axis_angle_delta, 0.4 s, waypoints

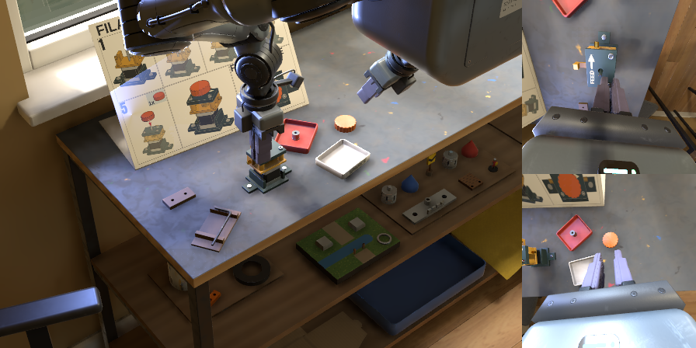R 389 -216 125, 54 5 -84, 9 -100 0, 22. L 406 47 89, 0 0 -100, -99 12 0, 7. Base. Camera -629 799 1148, 61 -44 -66, -60 -80 -2

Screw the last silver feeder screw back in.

right position: 0.0 0.0 0.0; rotation: 0.16 0.19 -0.97 0.2
left position: 0.1 0.0 0.1; rotation: 0.00 0.00 -1.00 34.6; gripper: 2.2
base: 0.0 0.1 0.0
